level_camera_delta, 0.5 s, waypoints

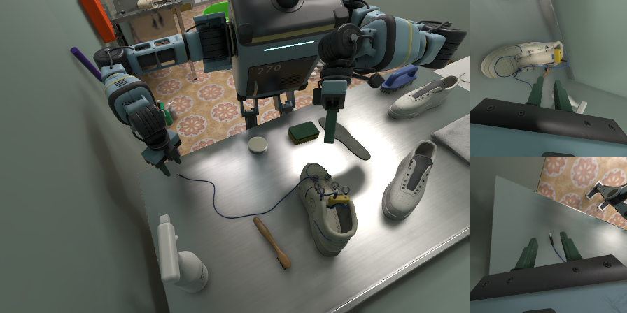R -260 613 430, 0 100 -1, 52 1 86, 45. L 185 427 358, -12 68 -72, -35 -71 -61, 22. Base. Camera 1560, -7 80 60, 100 8 0

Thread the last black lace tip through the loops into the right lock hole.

R501500500500500500500 L502521541491580429500 B500500500
